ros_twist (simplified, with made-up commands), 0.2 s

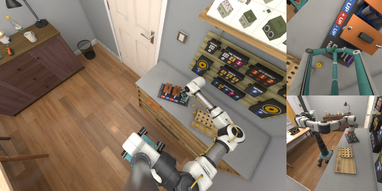R 606 -6 43, -2 1 -100, 94 33 -2, 2, tips 0 -9 198, 4 6 197, -3 6 197. Base. Camera 49 32 1045, 31 26 -92, 63 -77 0

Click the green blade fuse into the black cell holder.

twist: {linear: {x: 0.000, y: 0.000, z: 0.007}, angular: {x: 0.00, y: 0.00, z: 0.00}}
gripper: {position: 0.047}
thumb: {thumb_x: 0.000, thumb_y: 0.000, thumb_z: 0.000}
index: {index_x: 0.000, index_y: 0.000, index_z: 0.000}
middle: {middle_x: 0.000, middle_y: 0.000, middle_z: 0.000}
cmd_vel: {linear: {x: 0.000, y: 0.000}, angular: {z: 0.00}}
